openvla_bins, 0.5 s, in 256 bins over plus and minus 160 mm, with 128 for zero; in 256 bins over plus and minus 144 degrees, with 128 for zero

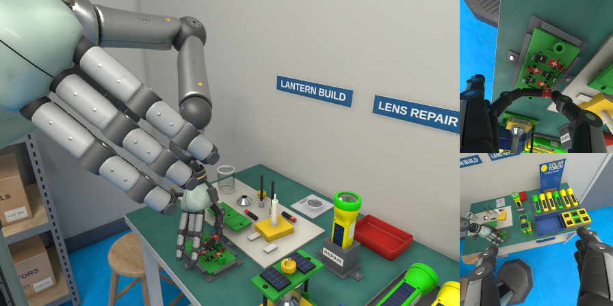R -72 -14 291, 60 51 61, 48 38 -79, 126, tips 0 -75 145, 23 74 147, 0 74 147, -23 74 147. L -47 207 819, 23 95 22, 57 -31 76, 46, tips 0 34 145, 23 -88 141, 0 -30 147, -23 -87 142. Base. Camera 587, -2 -91 -41

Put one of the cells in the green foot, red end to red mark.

128 128 128 128 128 128 255 128 128 128 128 128 128 128 128 128 128 128 128 131 137 131 126 142 132 63 128 128 128 128 128 128 128 128 128 128 128 128 128 128 128
